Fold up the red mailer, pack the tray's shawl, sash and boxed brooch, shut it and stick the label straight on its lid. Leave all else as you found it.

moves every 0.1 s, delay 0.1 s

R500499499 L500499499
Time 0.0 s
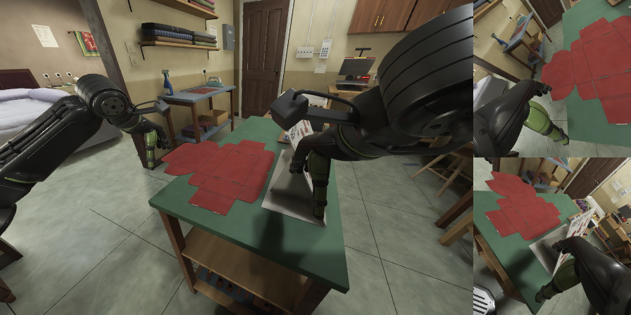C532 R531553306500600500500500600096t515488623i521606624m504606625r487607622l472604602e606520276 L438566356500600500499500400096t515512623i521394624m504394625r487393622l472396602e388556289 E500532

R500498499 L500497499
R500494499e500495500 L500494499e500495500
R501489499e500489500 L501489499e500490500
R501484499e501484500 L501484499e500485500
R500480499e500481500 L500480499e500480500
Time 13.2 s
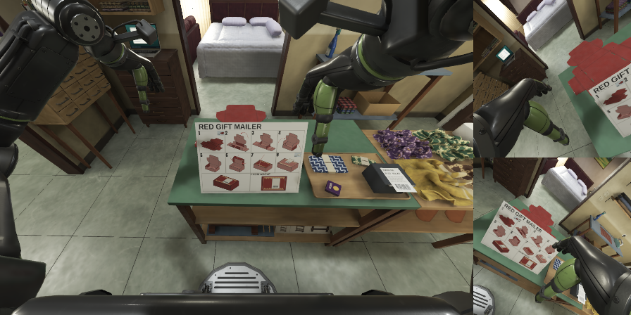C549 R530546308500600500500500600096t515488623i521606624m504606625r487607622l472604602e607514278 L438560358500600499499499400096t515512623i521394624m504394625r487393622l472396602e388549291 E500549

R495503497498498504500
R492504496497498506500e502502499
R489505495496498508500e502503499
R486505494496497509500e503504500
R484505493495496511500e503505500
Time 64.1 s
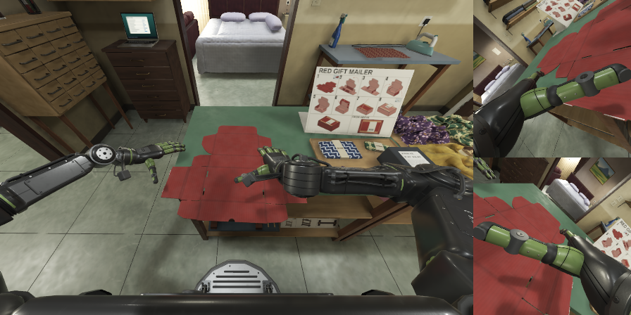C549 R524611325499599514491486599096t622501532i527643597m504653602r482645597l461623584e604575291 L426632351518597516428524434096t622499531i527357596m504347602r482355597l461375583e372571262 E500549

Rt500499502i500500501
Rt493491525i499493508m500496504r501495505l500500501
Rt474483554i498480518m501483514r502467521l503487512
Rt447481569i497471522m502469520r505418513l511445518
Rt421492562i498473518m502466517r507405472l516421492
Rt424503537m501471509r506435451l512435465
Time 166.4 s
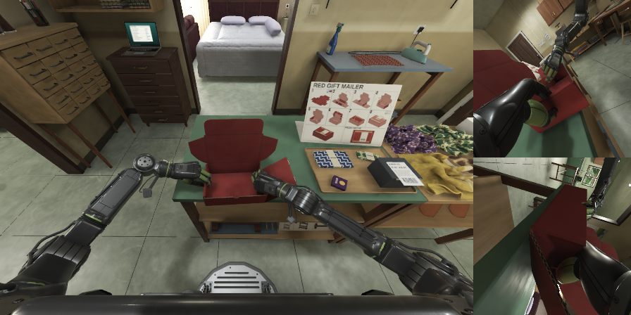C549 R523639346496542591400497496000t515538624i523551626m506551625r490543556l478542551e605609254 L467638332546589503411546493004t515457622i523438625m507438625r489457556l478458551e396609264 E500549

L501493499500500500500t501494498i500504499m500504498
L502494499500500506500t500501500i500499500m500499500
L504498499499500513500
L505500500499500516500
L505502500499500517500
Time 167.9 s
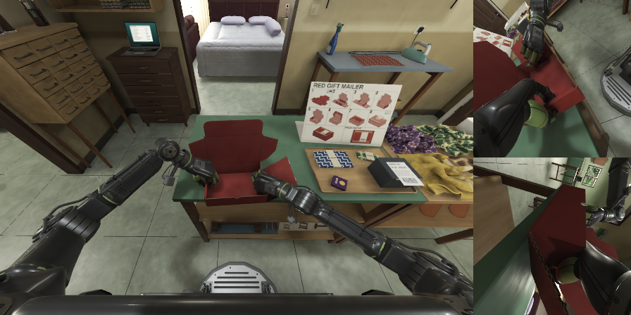C549 R523639346496542591400497496000t515538624i523551626m506551625r490543556l478542551e605609254 L469639332495600500400495493007t515461622i523439625m507438625r489457556l478458551e398601279 E500549

Lt500506502i501500500
Lt501504501m499500500
Lt502490497i499505498m499504497r500500501l500500501
Rt501513495i499493497m500497498 L499499499t503476491i498511496m499510495r500500497l500500497
Lt504470486i497515494m499514493l501500497
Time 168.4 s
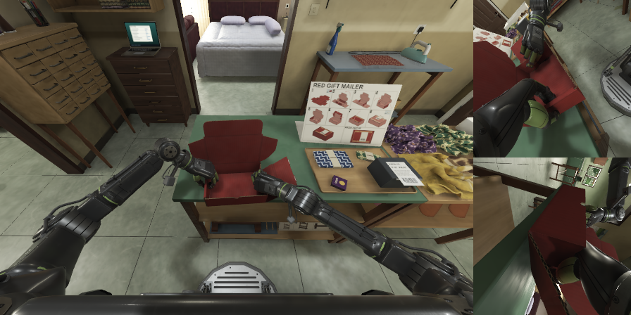C549 R523639345496542591400497496000t515538624i523551626m506551625r490543556l478542551e605609254 L469639332495600500400495493005t515461623i524441624m506441624r490460564l479461559e398601279 E500549

Lt503473487r500500497
Li497514494m499514493r500500497l501499497
hold
Lr500500497
L499499499r499499497l500500498
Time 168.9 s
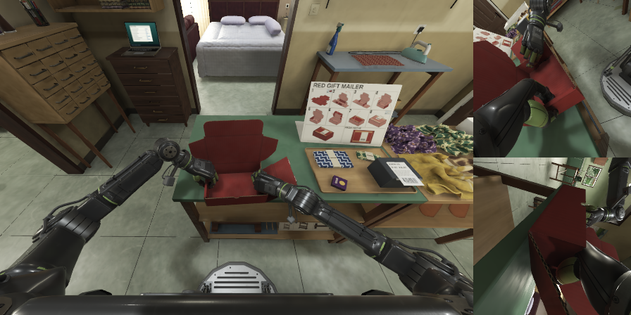C549 R523639346496542591400497496000t515538624i524551626m506552625r490543556l478542551e605609254 L469639332495600500400495493004t515460623i522441624m505441624r491460560l479460554e398601279 E500549

L498498499501500495500
L496498499501500490500l500500498
L495498499501500487500
L496498500501500487500r500499499l500499499
L496498500501500487500
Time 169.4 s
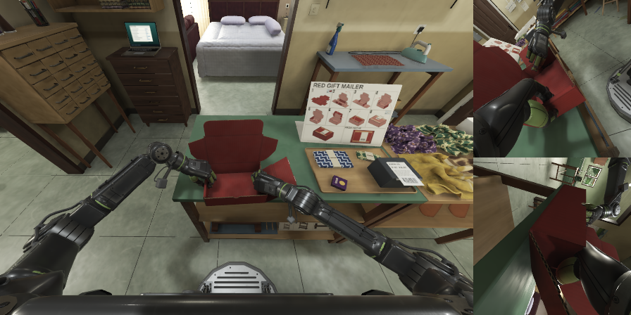C549 R523639346496542591400497496000t515538624i524551626m506552625r490543556l478542551e605609254 L468639332512599501401512493003t515459622i522441624m505441625r490459557l479460552e395602273 E500549

L497498499501500486500
L497498499501500486500i499516494m500516492r500499499l500499499
L497498499501500487500
L498499499501500492500t503477489m500517491r500499499
hold
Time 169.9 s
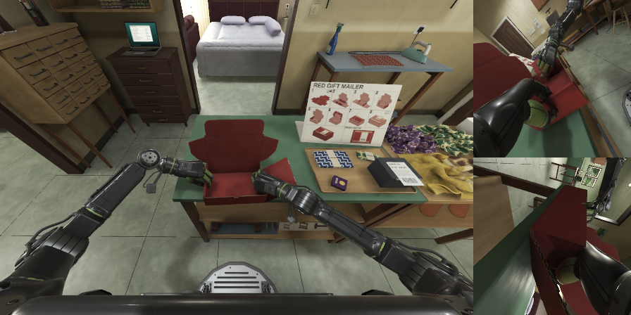C549 R523639345496542591400497496000t515538624i524551626m506552625r490543556l478542551e605609254 L467638332533594502406533493003t515458622i524440625m506440626r490457556l478458551e394606267 E500549

L500498499500500499500
hold
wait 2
Lt502478490i496518493m498518490
L501499499500500501500t502481492i497515494m498515492
L502499499500500505500t501485494i498513495m499513493
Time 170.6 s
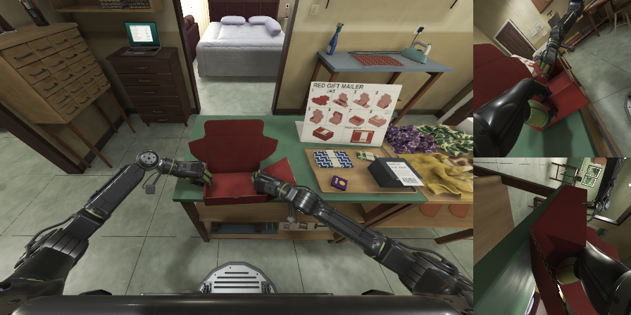C549 R523639345496542591400497497000t515538624i524551626m506552625r490543556l478542551e605609254 L467638332533594502406533493003t515458622i523440625m505440626r490457556l478458551e394606267 E500549

L503500500500500510500t502488496i499511496m500511494
L503500500499500513500t501490497m500512494
L503500499499500514500t501491497i498510496m500511494
Rt502512496i497491497m500497499 L503501499499500513500i498508497m500509495
L503503499499500511500t500491497
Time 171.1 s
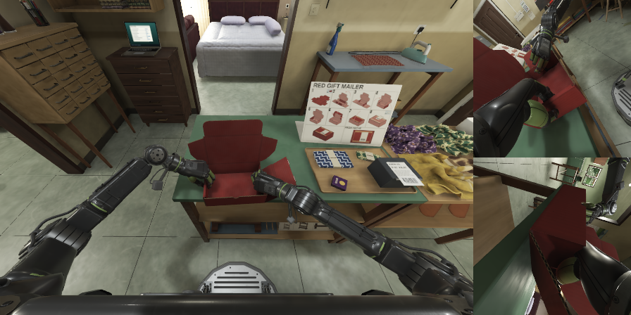C549 R523639345496542591400497497000t515538624i524551626m506552625r490543556l478542551e605609254 L468639332511599501401511493004t515461623i524441625m506441625r490457556l478458551e395602273 E500549

L502503500499500510500t500491497i499507498m499507496
L502504499499500510500i499506498
L501507499t500491497
L500509499500500502500i499505498m500506498
L499509499
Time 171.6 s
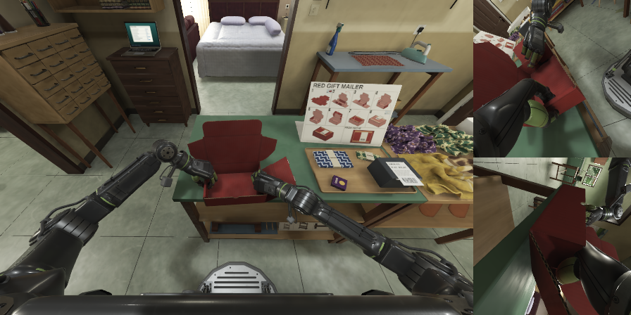C549 R523640346496542591400497497000t515537624i524550626m506552625r490543556l478542551e605609254 L468640332499600500400499493005t515462623i523442624m506442623r490457556l478458551e397601278 E500549

Li499504499m500504499
hold
hold
R500499499t501507498i499496498m500498499 L499505499t501484494i499507497m500507497
R500497499t499500500i500501500m500499500 Lt502480491i499509496m499509496
R501496498t500498500i500504501m500502500 L499504499t502479491i499510496
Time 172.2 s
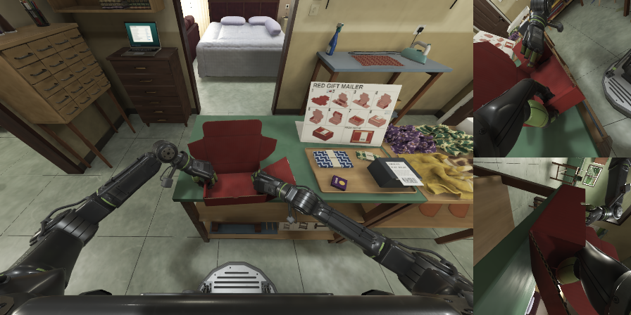C549 R523639346496542590400498497000t515536625i524550625m507551625r490543556l478542551e605609254 L468641332499600500400499493004t515462623i523442624m506442623r490457556l478458551e397601277 E500549

R500494498t500497500i500506501m500505500 L499503499
R500486496t500491499i500515500m500512500r500499502l500499501
R501477495t500485499i500517499m500515500r501497503l501497503
R502473494t500491500i500515499r500498506l501498505
R503473493499500501500t500498500i501508499r500499504
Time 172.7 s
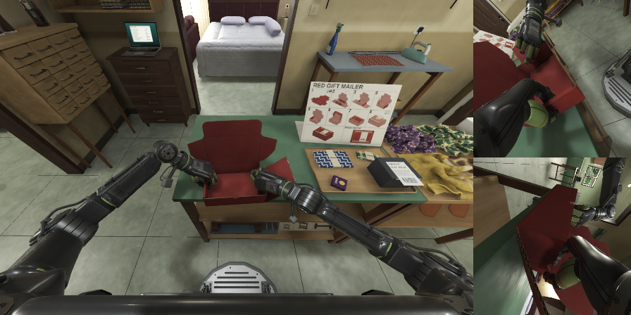C549 R524631344496542591400497496029t515523624i523566625m506567625r490540559l479539554e608607254 L468641332498600500400498493004t515461623i524442624m505442623r490457556l478458551e397601277 E500549

R513473492494499504500l500500502
R523473490488499508500r500500502l500501503
R529474489484498510500
R528475489484498510500i500499500r500500502
R524478491487499508500r500500502l500500501
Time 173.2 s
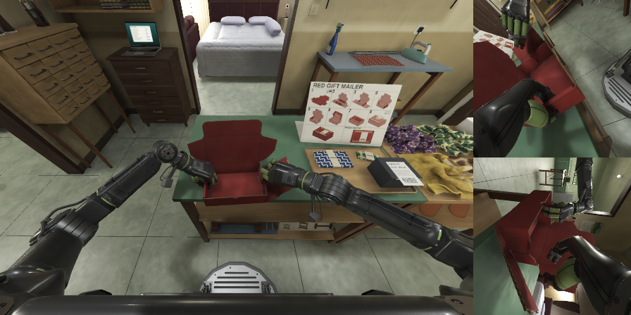C549 R534618338486559580401483496029t515525624i524569625m506568625r490540563l478540558e623583255 L468641332498600500400498493004t515461623i524443624m505442623r490457556l478458551e397601277 E500549

R519483493490499506500r500500502
R517485494491500506500r500500502
R513488496492500505500l501499501
R506493497r500500501
hold
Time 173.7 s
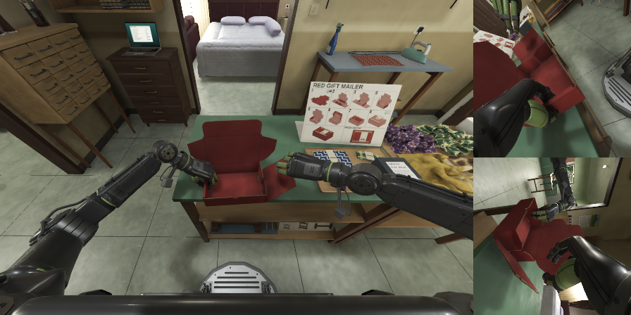C549 R542612335480568570403474498028t515525624i524568625m506568625r490540566l479539559e629568253 L468641332498600500400498493004t515461623i524443624m505442623r490457556l478458551e397601277 E500549

hold
hold
hold
R506500499496500502500t500495500i500506500m500506500 Lm500508497
R513500498491500505500t500483500i500518500m500518500
R517500497489499507500
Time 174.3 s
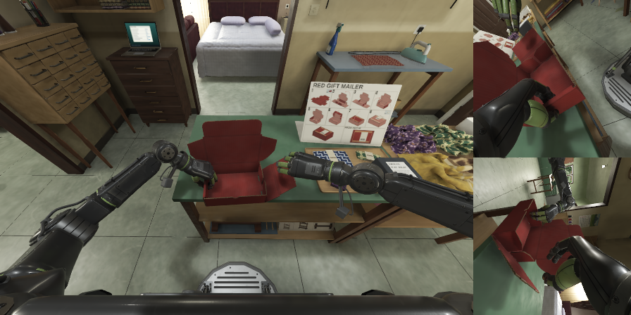C549 R544612334478571567404472499034t515522624i524571625m507572625r490540566l479539559e629567251 L468641332498600500400498493004t515461623i524442624m506442623r490457556l478458551e397601277 E500549

R519500496488499508500t500488500
R521500496486499509500
R522499496485498509500
R522499496485498509500
R522500496485499509500
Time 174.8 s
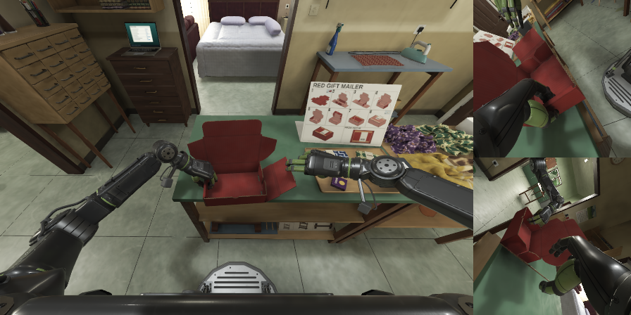C549 R555613332465581548409458505064t515507624i524586625m507586625r490540566l479539559e630566247 L468641333498600500400498493004t515461623i524442624m506442623r490457556l478458551e397601277 E500549

R523500497485499509500
R523500497485498509500
R522501496485498509500
R521501496485499509500
R519504497487499509500
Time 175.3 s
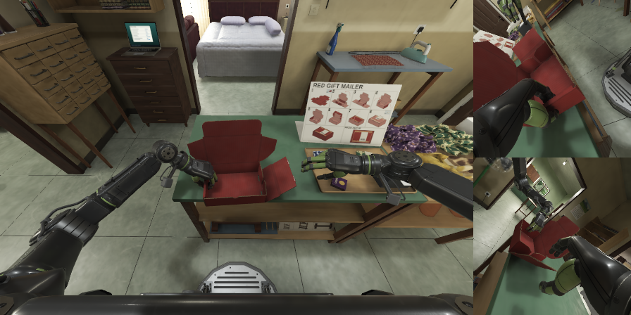C549 R567614329450583523418446516064t515507624i524586625m507586625r490540566l479539559e630567248 L468641332498600500400498493004t515461623i524442624m506442623r490457556l478458551e397601277 E500549

R509516500493498508500
R497529502499497508500e490531509
R492534504502497508500e485541509
R492534504502498508500e481544508
R492533504502498508500e478543508 Lt502478491m500507498
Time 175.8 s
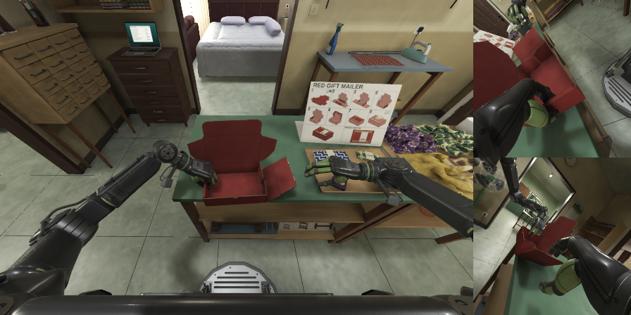C549 R568626330436575515427434517064t515507624i524586625m507586625r490540566l479539559e623584253 L468641332498600500400498493004t515461623i524442624m506442623r490457556l478458551e397601277 E500549

R489531504502497507500e475541509
R478516504502496507500e476534509
R467502504501495507500e477529508
R463495504501494506500e478523509
R463493504501494506500e481517512
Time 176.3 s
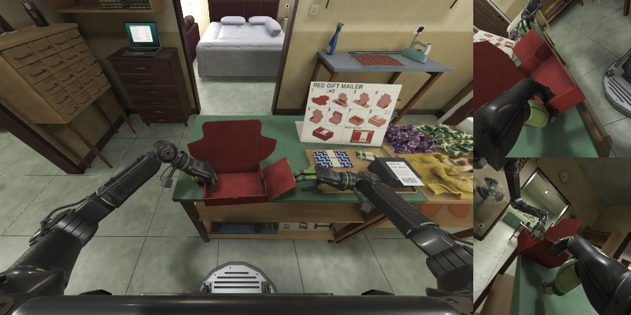C549 R557635332425565511436424510064t515507624i524586625m507586625r490540566l479539559e611602258 L468641332498600500400498493004t515461623i524442624m506442624r490457556l478458551e397601277 E500549

R467492504501494506500e484511513 Le499498500
R470492503501495506500e485508513
R473491502501495506500e486507512
R472492502500494505500
R470495501500495504500
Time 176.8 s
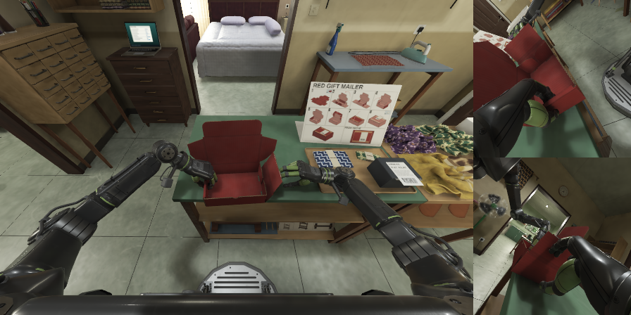C549 R540631333417556504444417502064t515507624i524585625m507586625r490540566l479539559e602607265 L468641332498600500400498493004t515461623i524442624m506442624r490457556l478458551e397601277 E500549

R468497500500497503500
R467499499500497502500i500501500
R469499499500497502500i499502501
R480499500i499503501
R492500499
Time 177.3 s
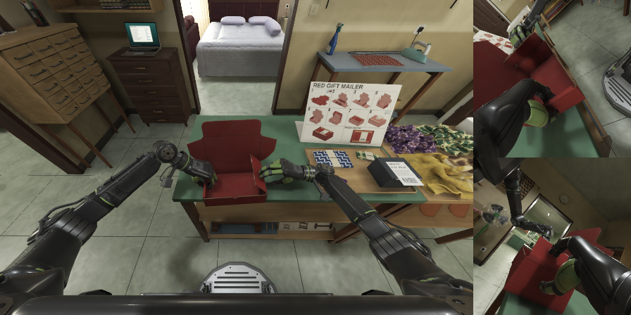C549 R524630333414551498449414499064t515507624i524586625m507586625r490540566l479539559e594611268 L468641332498600500400498493004t515461623i524442624m506442624r490457556l478458551e397600277 E500549

Rm500501501
Rt500501500i501499500
R499500499500500498500i501495500m500493501
R496502499501500491500i500490499m500488500e509492503
R494503499501500484500i500490500m500488500
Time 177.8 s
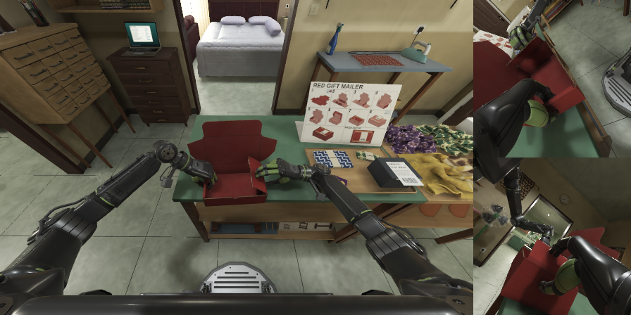C549 R523630333415553498447415499062t515507624i524584626m506584626r490540566l479539559e596610269 L468641332498600500400498493004t515461623i524442624m506442624r490457556l478458551e397600277 E500549

R495504499500500482500i500488499m500487499
R495504499500500481500i500488500m500487499
R496505499500500480500t500505500i500499500m500498499
R497504499500500481500t500509500i500502500m500500499r500500498l500500499
R498504499500500481500r500500497l500500498
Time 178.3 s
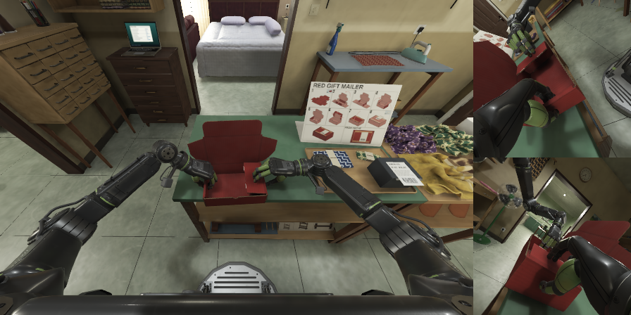C549 R522633333438579498421438498047t515510624i524571625m507573625r490540566l479539559e602602272 L468641332498600500400498493004t515461623i524442624m506442624r490457556l478458551e397600277 E500549

R497503499501500481500l500500498
R497503499501500482500r500501498l500501498
R498503499500500482500
R498504499500500481500e500483516
R498504499501500481500r500500499e498483517
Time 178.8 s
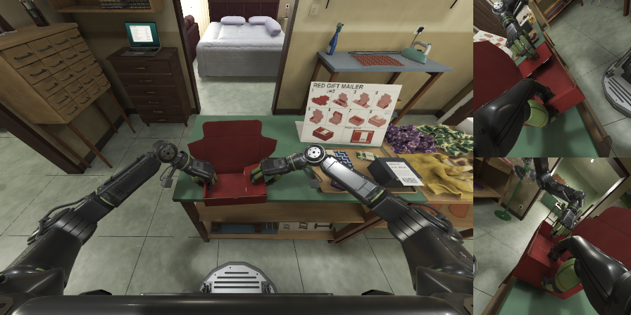C549 R522635333469595499405469498043t515516624i524573625m507574625r490541562l478540556e604594279 L468641332498600500400498493004t515461623i524442624m506442624r490457556l478458551e397600277 E500549

R499503499501499483500
R500502499500500490500
R500501499500500496500l501500499
hold
Lt502477490i497510496
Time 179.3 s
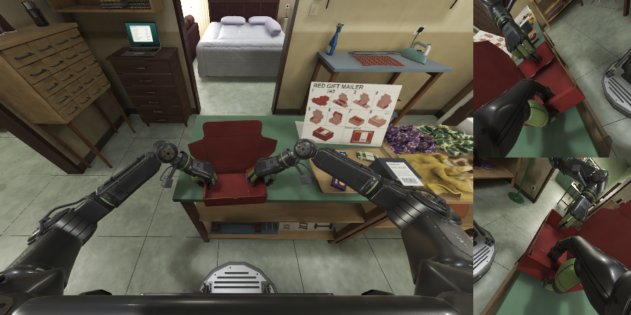C549 R522637333488599500401488498043t515516624i524573625m507574625r490541562l479540556e603590283 L468641332499600500400499493004t515461623i524442624m506442624r490457556l478458551e397601277 E500549

R500499499 L500499499500500500500
hold
hold
R501500499
hold
hold
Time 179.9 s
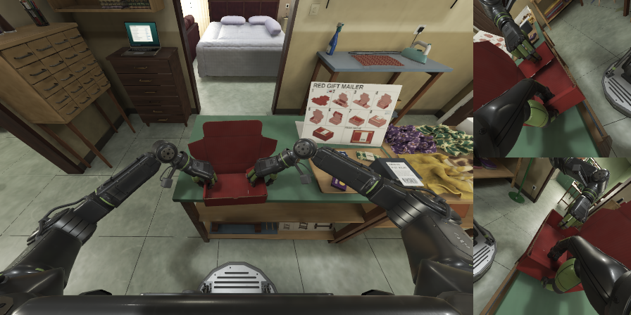C549 R522637333488599500401488497043t515516624i524573625m507574625r490541562l479540556e603590283 L468641332499600500400499493004t515461623i523442624m506442624r490457556l478458551e397600277 E500549

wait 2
L501502499
L501503499
L501503498
hold
R501501499500500498500 L501503499
R501502499500500496500
R501502499500500496500
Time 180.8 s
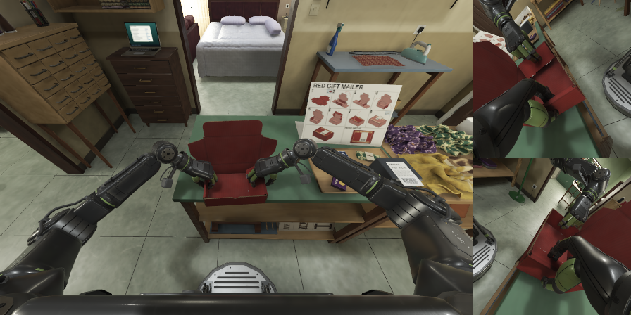C549 R522637333491600500400491498043t515516624i524573625m507574625r490541562l479540556e603590284 L468641332499600501400499493004t515461623i523442624m506442624r490457556l478458551e397601277 E500549

R502502498500500496500
R502501498500500498500
R503501499500500501500
hold
R502500499t500505500i500494500m500493500
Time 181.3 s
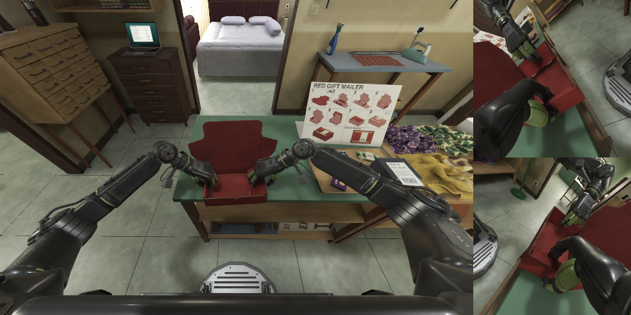C549 R523638333493600500400493498044t515516624i524574625m507575625r490541562l479540556e603590284 L468641332499600501400499493004t515461623i523442624m506442624r490457556l478458551e397601277 E500549

hold
Rt500505499i499494499
Rt500505499i499494499m499493498
Ri499494499m499493498
hold
